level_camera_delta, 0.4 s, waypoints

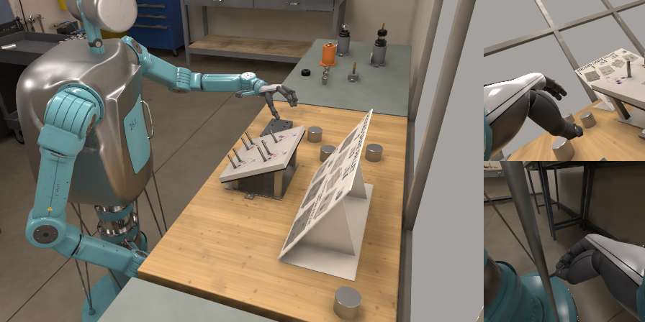R -314 1024 990, -35 75 56, 90 10 43, 0, tips 16 40 124, 21 52 125, 4 57 125. L 143 625 1336, 42 63 -65, -57 74 35, 72, tips 15 -3 124, 21 -90 126, 4 -90 125. Base. Camera 1620, -1 53 85, 100 3 0

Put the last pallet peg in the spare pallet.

R498496508492474482501t499503499i499498500m500499499 L500500500t500500500i500500500m500500500
